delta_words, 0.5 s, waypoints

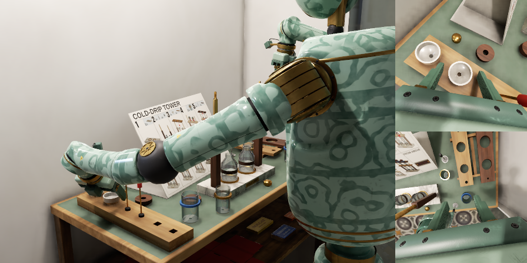R 309 254 1553, -14 98 10, 58 0 82, 54. L -265 506 1106, 21 77 61, 94 1 -33, 72. Base. Camera 564, 0 27 96, 100 2 0

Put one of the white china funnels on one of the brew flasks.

R right 0 L right 1 down 9 away 1 tipaway 0 B500500500
